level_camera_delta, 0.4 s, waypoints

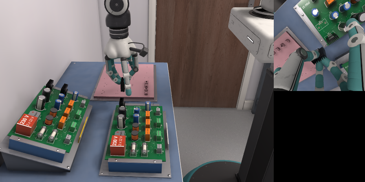R -54 400 757, 2 100 -4, -100 3 5, 9, tips 0 -14 146, 90 -29 145, 7 10 146, -7 10 146, -100 -32 140. Base. Camera 516, -1 51 86, 100 1 0

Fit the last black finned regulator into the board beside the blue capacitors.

R544527448499500498491t500513492i500500500m495489493r505490494l500500500 B500500500
